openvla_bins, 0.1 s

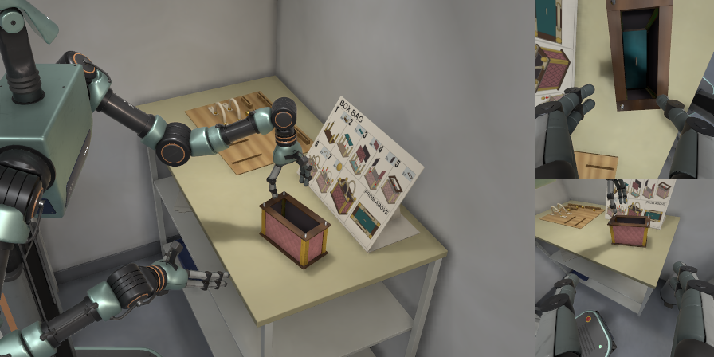R -164 206 1403, 49 -5 87, 82 37 -44, 126, tips 0 -75 146, 12 74 147, -12 74 147. L 64 23 1714, 9 84 54, -82 36 -44, 86, tips 0 54 146, 12 -49 147, -12 -50 147. Base. Camera 1251, 1 -78 -62

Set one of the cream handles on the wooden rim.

128 128 128 128 128 128 255 128 128 128 128 128 128 128 128 128 122 121 141 120 138 132 143 128 125 128 128 131 128 128 131 128 128 128 128
